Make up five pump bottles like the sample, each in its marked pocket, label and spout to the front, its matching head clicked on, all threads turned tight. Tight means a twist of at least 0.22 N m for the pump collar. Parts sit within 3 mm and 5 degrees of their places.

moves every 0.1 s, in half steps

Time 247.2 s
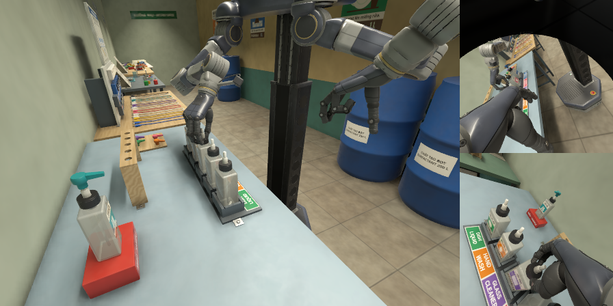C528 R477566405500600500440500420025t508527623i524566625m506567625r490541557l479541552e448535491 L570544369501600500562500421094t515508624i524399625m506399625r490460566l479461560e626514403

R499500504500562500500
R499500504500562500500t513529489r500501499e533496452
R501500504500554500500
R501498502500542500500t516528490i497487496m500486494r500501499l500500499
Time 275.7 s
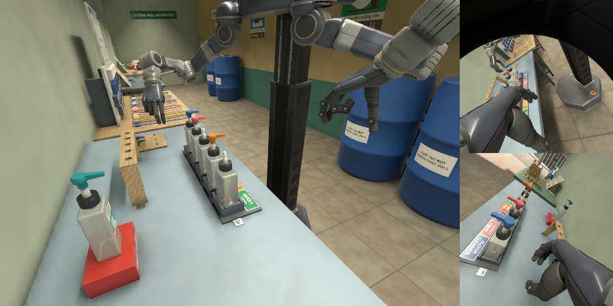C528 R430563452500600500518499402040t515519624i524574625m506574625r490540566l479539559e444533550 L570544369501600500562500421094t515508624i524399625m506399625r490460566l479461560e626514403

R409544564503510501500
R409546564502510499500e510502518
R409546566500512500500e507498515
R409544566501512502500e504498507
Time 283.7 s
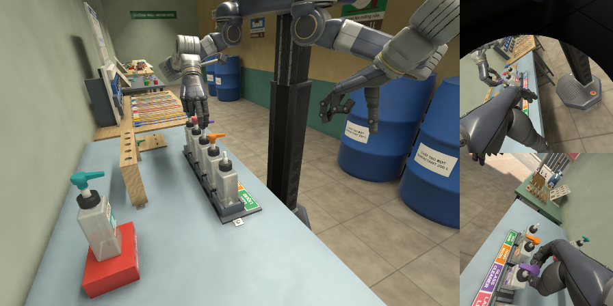C528 R477552406500600500520500402017t515531624i524563625m506564625r490543556l478542551e436522498 L570544369501600500562500421094t515508624i524399625m506399625r490460566l479461560e626514404

R501508502
hold
R499504504
hold
hold
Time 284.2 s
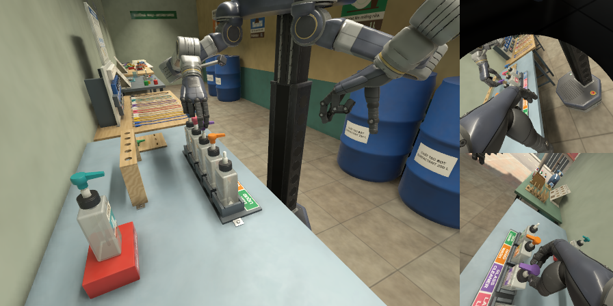C528 R477553406500600500520500402017t515531624i524563625m506564625r490543556l478542551e437522498 L570544369501600500562500421094t515508624i524399625m506399625r490460566l479461560e626514404

R501504504
R501508502t501520493i498489496
R499512503
R499518504
R499518504
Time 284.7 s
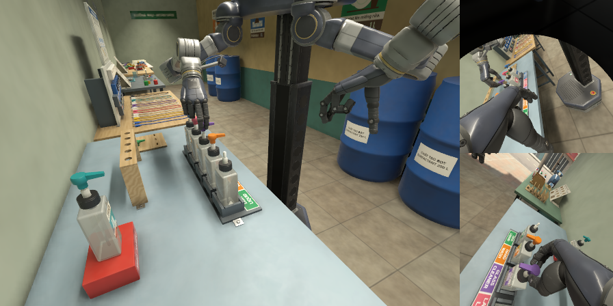C528 R477554406500600499520499402017t515531624i524562625m506564624r490543556l478542551e437523499 L570544369500600500562500421094t515508624i524399625m506399625r490460566l479461560e626514403

R499520504
R499520504
Rt501515496i499492498m499493498
R499504504t500505499i500497500m500497500
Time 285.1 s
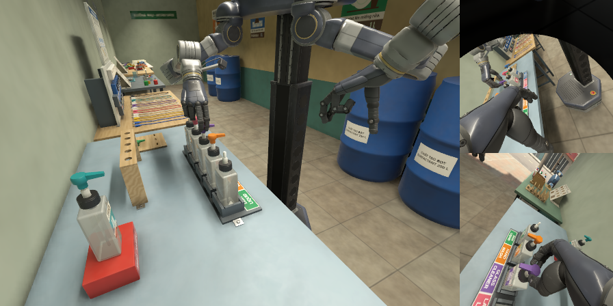C528 R477555406500600499520499402017t515531624i524562625m506563624r490543556l478542551e437524499 L570544369500600500562500421094t515508624i524399625m506399625r490460566l479461560e626514403

R500496506t500499500i500501500m500501500e496490499
R499490504t500498500i500502500m501502500
R499484504t500497500i500503500m500503500
R501478504t500497500i500504500m500504500
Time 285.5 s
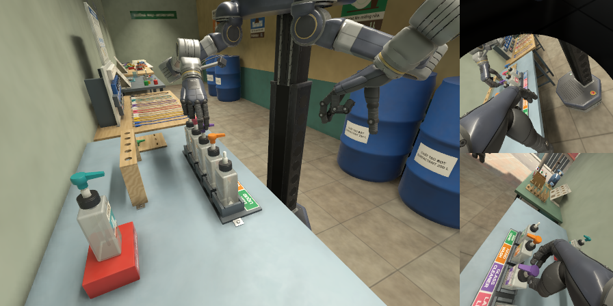C528 R477554406500600500519500402023t515528624i524565625m507566625r490543556l478542551e436522499 L570544369501600500562500421094t515508624i524399625m506399625r490460566l479461560e626514403

R501476504t500492500i500508500m500508500r500498504l500499501
R501478502i500508500r500499503l501498505
R501482502r500498507l500499504
R501490502l500499502
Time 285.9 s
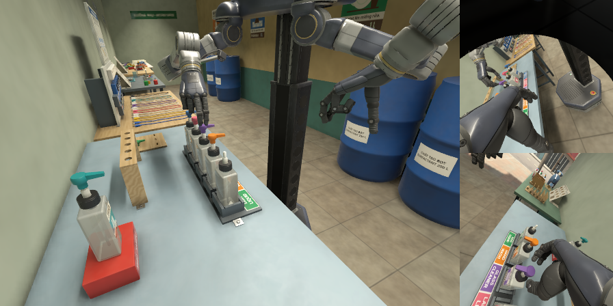C528 R477550406500600500520500402037t515521624i524573625m507573625r490542559l479540554e436520498 L570544369501600500562500421094t515508624i524399625m506399625r490460566l479461560e626514404

Rr500500504l500500502
Rr500500502
Rr500500502
R497498505l500500502
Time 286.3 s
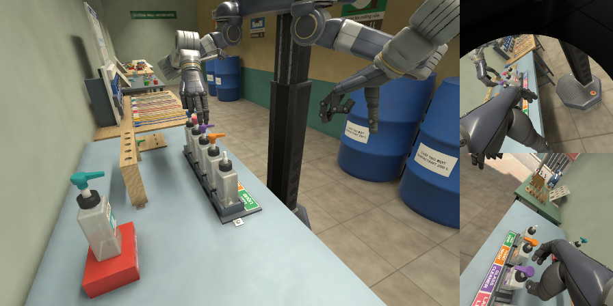C528 R477549406500600500520500402039t515520624i524574625m507574625r490540565l478540557e436520497 L570544369501600500562500421094t515508624i524399625m506399625r490460566l479461560e626514404

R487496512500498500500
R472496523500496500500r500500501
R447504544500494500500l501500501
R424512559500492500500e485516580
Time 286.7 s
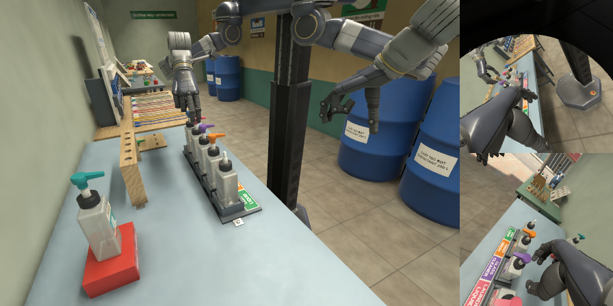C528 R471549411499600500522501402039t515520624i524574625m507574625r490540566l478540559e434521504 L570544369500600500562500421094t515508624i524399625m506399625r490460566l479461560e626514404

R411524570499492498500e491518591
R406534573500490500500l500499501e499524592
R404542574500490500500e508524586
R406544573500490500500
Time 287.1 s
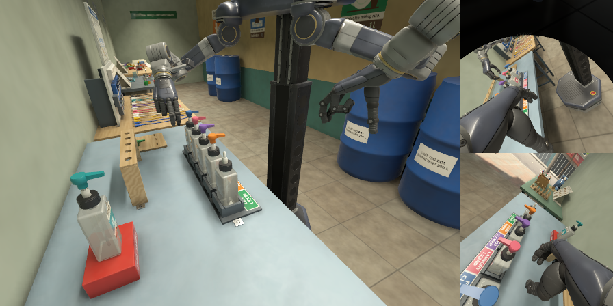C528 R450556426500600500529500404039t515520624i524574625m507574625r490540566l479539560e434526524 L570544369500600500562500421094t515508624i524399625m506399625r490460566l479461560e626514404

R405544571500490500500
R405544571502490499500
R405544571502490499500e514508544
R406546573501490502500e509502537
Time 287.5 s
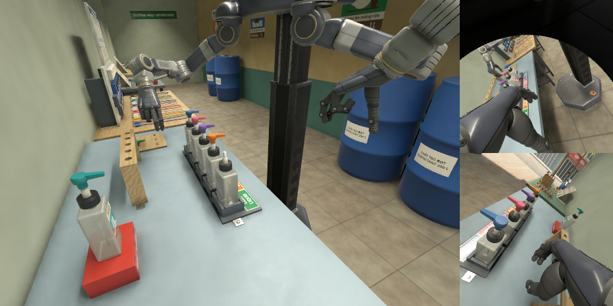C528 R427567443501600500537500407039t515520624i524574625m507574625r490540566l479539560e438530537 L570544369501600500562500421094t515508624i524399625m506399625r490460566l479461560e626514404

R406546573501490502500e506500527
R407546571501490502500e502498514
R407546571500490500500e497494503
R407548571500490500500e492490494
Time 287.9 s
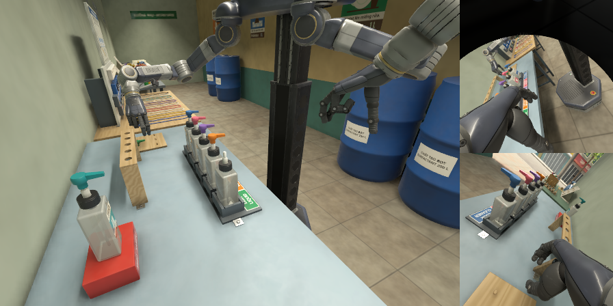C528 R409576456501600500542500409039t515520624i524574625m507574625r490540566l479539560e438530541 L570544369500600500562500421094t515508624i524399625m506399625r490460566l479461560e626514404

R410546568501490502500e486486483
R418542561501492502500e483482474
R439532546501494502500
R461522531501496502500
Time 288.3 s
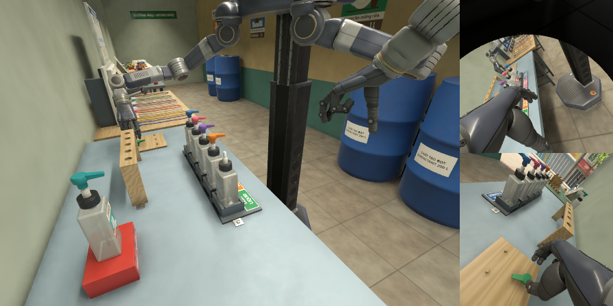C528 R392585469501600500548499412039t515520624i524574625m507574625r490540566l479539560e435527536 L570544369501600500562500421094t515508624i524399625m506399625r490460566l479461560e626514404

R482510516
R496502508
hold
hold
R501508502
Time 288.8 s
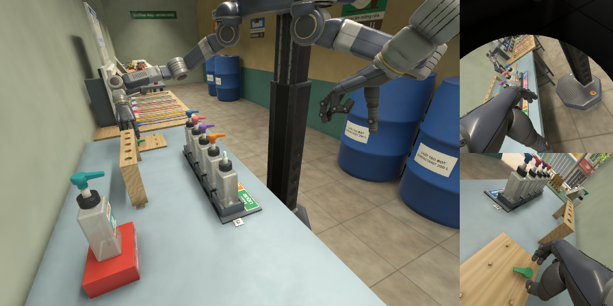C528 R389587471500600500548500413039t515520624i524574625m507574625r490540566l479539560e435526535 L570544369501600500562500421094t515508624i524399625m506399625r490460566l479461560e626514404

R501518502t501506500i499497500m500498500r500500499l500500499
R501524502t500502500i500498500r500499500l501500500
R501524502t500506499i499497499m500497499r500500499l500500499
R501520502t500501500i500497500m500498500r500500501l500500501
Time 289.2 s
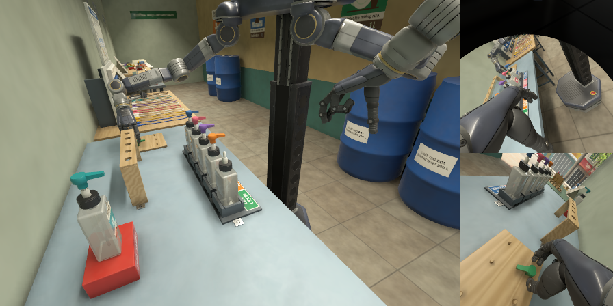C528 R389592471500600500548500412033t515524624i524571625m507572625r490540566l479539559e435528533 L570544369501600500562500421094t515508624i524399625m506399625r490460566l479461560e626514404

R501516502t500503501i500496501m500496501
R503510501t500502501i500497501
R503506501t500503500i500495500m500495500
Rt500505500i500493500m500494500r500500499
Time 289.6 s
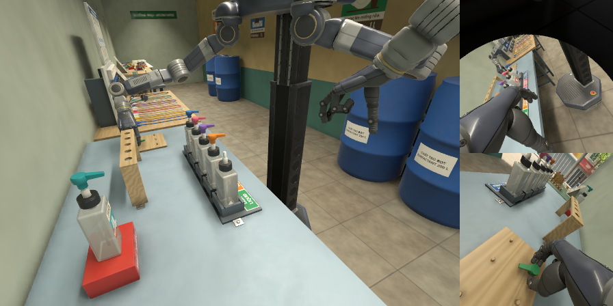C528 R389594471500600500548500412026t515527625i523567626m507567625r490540567l478539560e436528532 L570544369501600500562500421094t515508624i524399625m506399625r490460566l479461560e626514404

Rt500505500m500495500l500500499
Ri500499500m499500500
Rt500504499i499495499m500497499
Rt501513496i499491497m500493497r500500498l501501498
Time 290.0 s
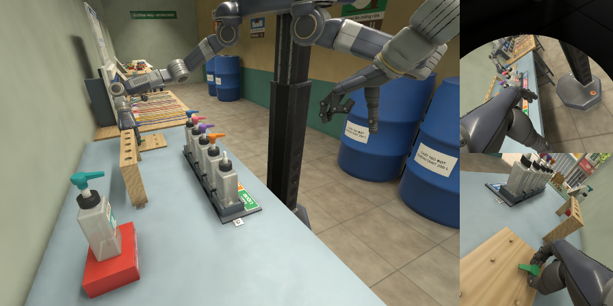C528 R389594471500600500548500412020t515530625i524564626m506565626r490540566l478539559e436528532 L570544369501600500562500421094t515508624i524399625m506399625r490460566l479461560e626514404

Rt502520492i498487495m500488495r500500497l501501497
R501496502t502521492i498487495r500500497
R501492502t502522492i498487495m499488495r500500497l501500498
R501486502i498487496r500500497l500500498
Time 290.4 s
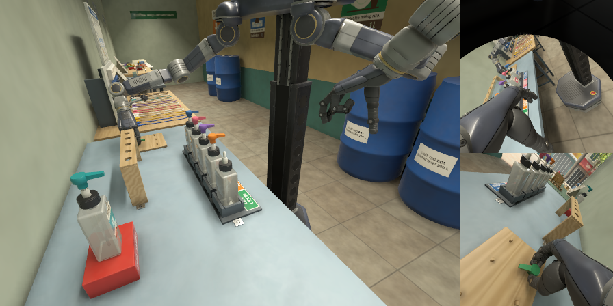C528 R389594470500600500548500412017t515531624i524562625m507563625r490540562l479540556e436528532 L570544369501600500562500421094t515508624i524399625m506399625r490460566l479461560e626514404

R501482502r500500497l500500498
R501478502r500500497l500500498
R503476501
R510476493r500501497l500501498
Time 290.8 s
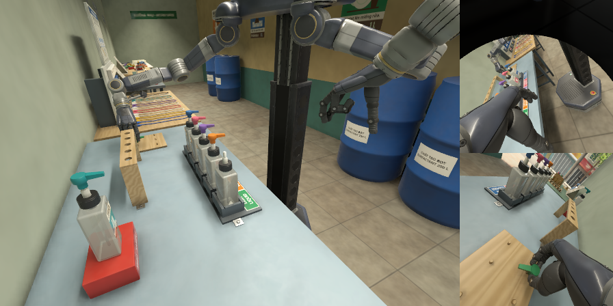C528 R389590471500600500548500412017t515531624i524562626m506563625r490540559l479540554e435527534 L570544369501600500562500421094t515508624i524399625m506399625r490460566l479461560e626514404

R523472478500502500500e500496513
R544462459500504500500e503500518
R559448442500506500500m500489496r499501499l500501499e505504515
R574444429499506498500e504504505
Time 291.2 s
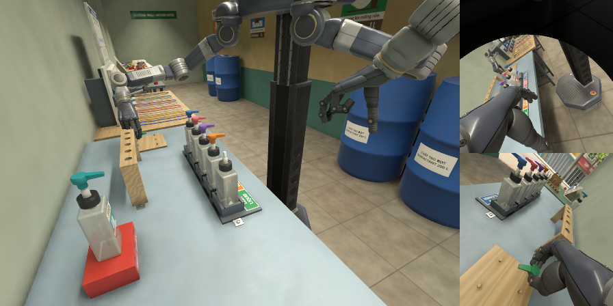C528 R397581462500600500546500411017t515531624i524562626m506563625r490541557l478541552e436528537 L570544369501600500562500421094t515508624i524399625m506399625r490460566l479461560e626514404

R579448425499508498500e501502496
R584454419500508500500r500502499l500500499e500502485
R585462417500508500500e496502474
R587466414497508499500e493500464
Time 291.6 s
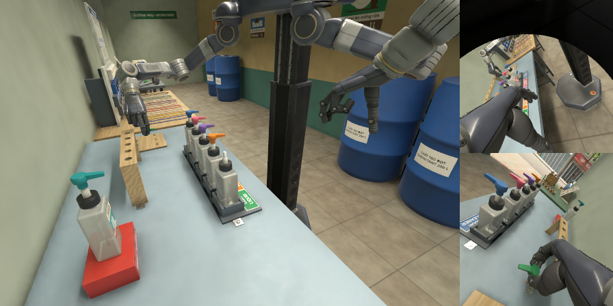C528 R415571444500600501541501409017t515531624i524562626m507563625r490543556l478542551e436528535 L570544369501600500562500421094t515508624i524399625m506399625r490460566l479461560e626514404

R587466414497508499500e491496457
R587466416500508500500e488490449
R587468416500508500500e490486440
R587468416498508501500e492484433
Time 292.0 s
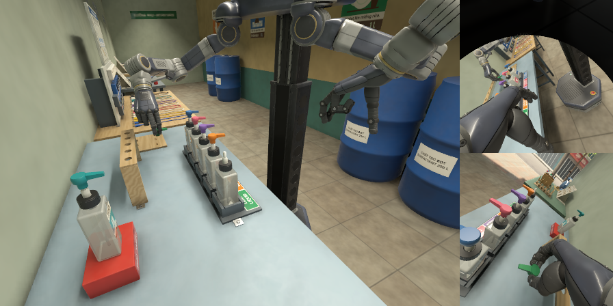C528 R434564425500600501535501406017t515531624i524562626m507563625r490543556l478542551e434526524 L570544369501600500562500421094t515508624i524399625m506399625r490460566l479461560e626514404

R585468417498508501500e494480426
R585466417500510500500e498476419
R587466416499510498500e504474413
R587466416497508499500
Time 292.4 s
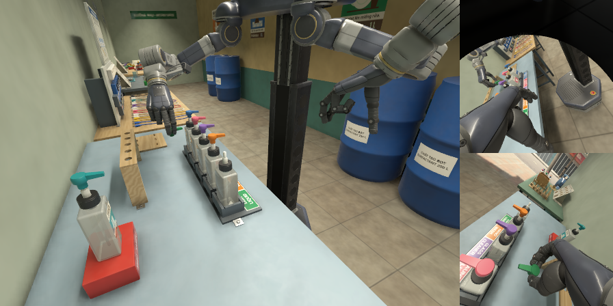C528 R451558409500600501530501405017t515531624i524562626m507563625r490543556l478542551e433520506 L570544369501600500562500421094t515508624i524399625m506399625r490460566l479461560e626514404

R585468417498508501500
R585468417498508501500
R587470416498508501500e537464405
R587474416498508501500e548462404
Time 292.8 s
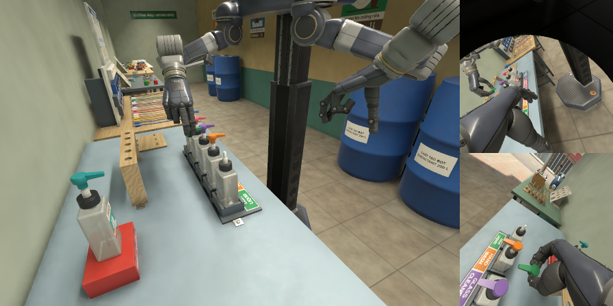C528 R472551388500600501523501403017t515531624i524562626m507563625r490543556l478542551e440514485 L570544369501600500562500421094t515508624i524399625m506399625r490460566l479461560e626514404

R587480416498510501500e559466406
R584484419498510501500e569470412
R577488426498508501500e572474423
R558492444e562482443
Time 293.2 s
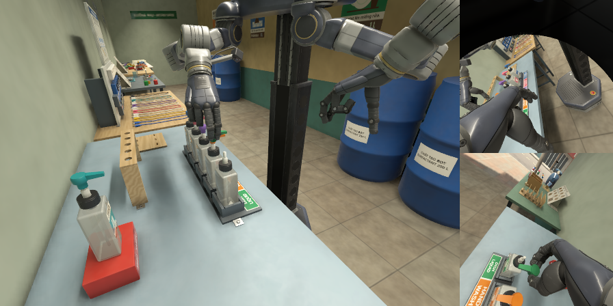C528 R490548369500600501517501401017t515531624i524562626m507563625r490543556l478542551e454507466 L570544369501600500562500421094t515508624i524399625m506399625r490460566l479461560e626514404

R537496465498504501500t503522492e544488465
R515498487
R502498499
hold
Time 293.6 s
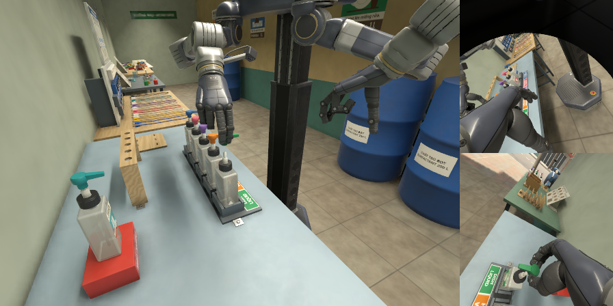C528 R495547364500600500515500401017t516531624i524562626m507563625r490543556l478542551e460505462 L570544369501600500562500421094t515508624i524399625m506399625r490460566l479461560e626514404

hold
R501504502
R501512502
R501518504
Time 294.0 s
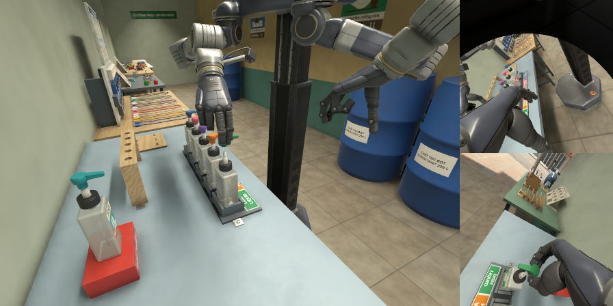C528 R495548364500600500515500401017t516531624i524562626m507563625r490543556l478542551e460506462 L570544369501600500562500421094t515508624i524399625m506399625r490460566l479461560e626514404

R499520504
R499518504
R499514504
R501510504
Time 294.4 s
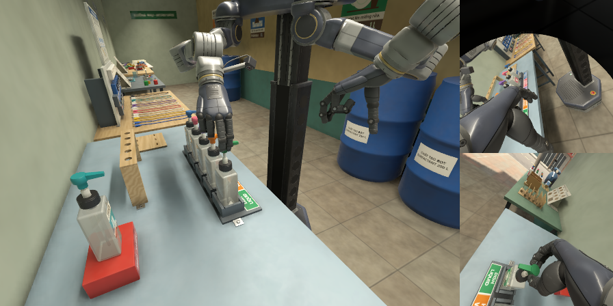C528 R495552364500600500515500401017t516531624i524562626m507563625r490543556l478542551e460508462 L570544369501600500562500421094t515508624i524399625m506399625r490460566l479461560e626514404

R501508502
hold
hold
hold
R499506504
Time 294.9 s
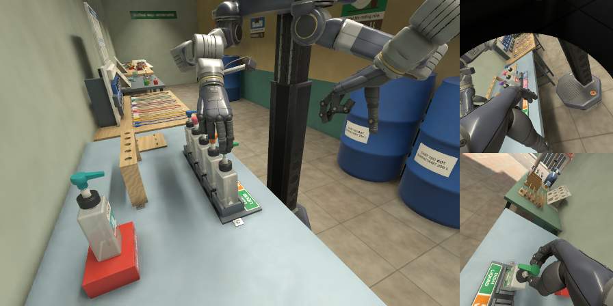C528 R495553364500600500515500401017t516531624i524562626m507563625r490543556l478542551e460509462 L570544369501600500562500421094t515508624i524399625m506399625r490460566l479461560e626514404

R499508504
R499514504
R499518504
R499520504
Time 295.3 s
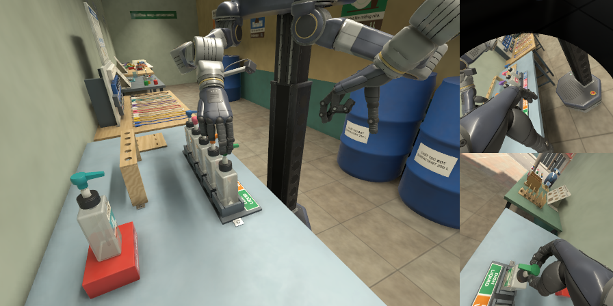C528 R495554364500600499515499401017t516531624i524562626m507563625r490543556l478542551e460509462 L570544369500600500562500421094t515508624i524399625m506399625r490460566l479461560e626514404

R499522504
R499522504
R499518503t502517495i498491497m499492497
R499506504t501506499i499497499m500497499
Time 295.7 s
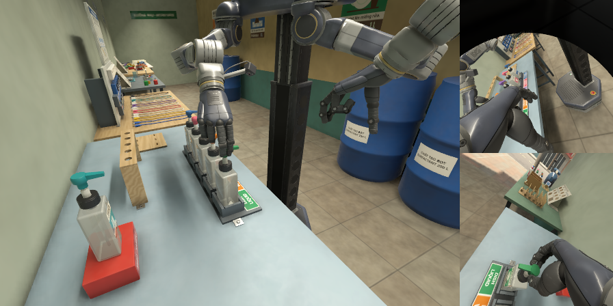C528 R495555364500600499515499401017t516530624i524562625m507563625r490543556l478542551e460510462 L570544369500600500562500421094t515508624i524399625m506399625r490460566l479461560e626514403

R499496504t500499500i500501500m500501500
R499490504t500498500i500502500m500502500
R501484504t500497500i500503500m500503500
R501476504t500497500i500504500m500504500
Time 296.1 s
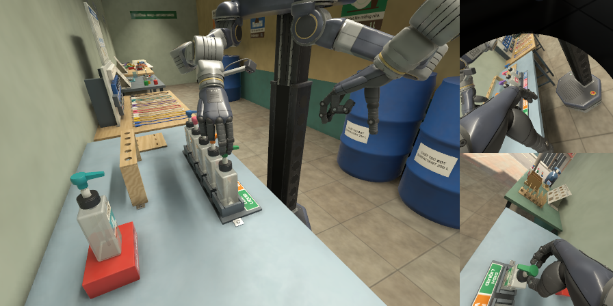C528 R495553364500600500515500401024t515527624i524565626m507566625r490543556l478542551e460509462 L570544368501600500562500421094t515508624i524399625m506399625r490460566l479461560e626514404

R499474504t500492500i500510500m500509500r500498504l501499504
R499478504i500508500l500499503
R501484504r500498507l501498505
R501490502r500500504l500499503
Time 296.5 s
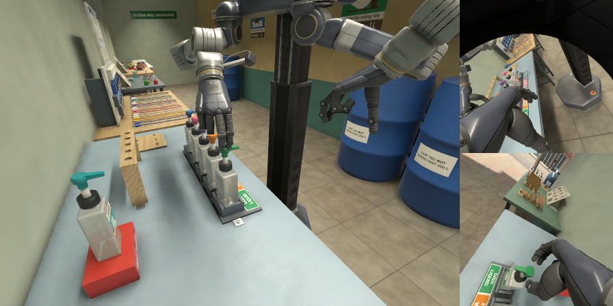C528 R495550364500600500515500401039t515520624i524574626m507574625r490541560l478540554e460507462 L570544369501600500562500421094t515508624i524399625m506399625r490460566l479461560e626514404

Rr500500504l500500503
Rl500500503
Rr500500502l501500502
R500496506t500499500i500501500r500500502e497492499
